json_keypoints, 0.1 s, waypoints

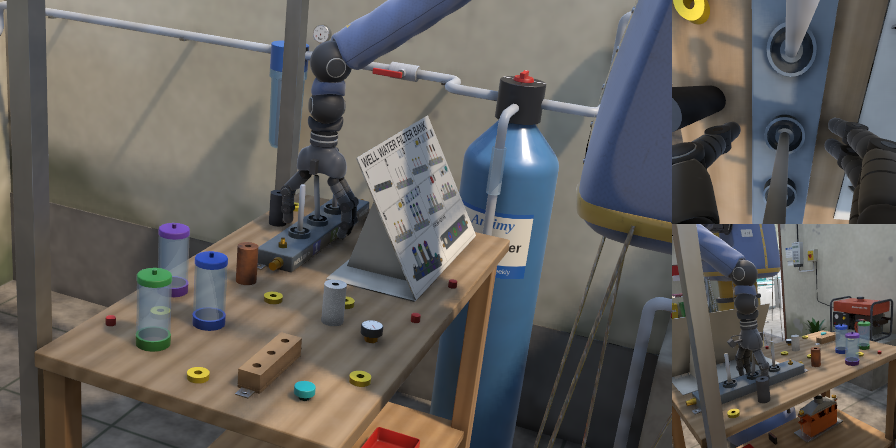R 800 -444 40, 1 0 -100, -100 -2 -1, 115, tips 0 -70 177, 15 68 178, -15 68 178. Base. Camera -21 1427 798, 36 -87 -35, -91 -41 8
{"arm": {"points": [799.5, -444.4, 160.3, 867.8, -443.0, 40.8, 733.0, -445.2, 39.8], "thumb": [0.0, -69.5, 177.0], "index": [15.2, 67.8, 178.1], "middle": [-15.2, 67.8, 178.1]}, "base": [0.0, 0.0, 0.000]}

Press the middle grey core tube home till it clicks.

{"arm": {"points": [800.7, -446.0, 159.3, 868.0, -444.6, 39.1, 732.8, -445.6, 39.5], "index": [15.2, 68.0, 178.1], "middle": [-15.2, 68.3, 178.1]}, "base": [-0.1, 0.0, 0.000]}
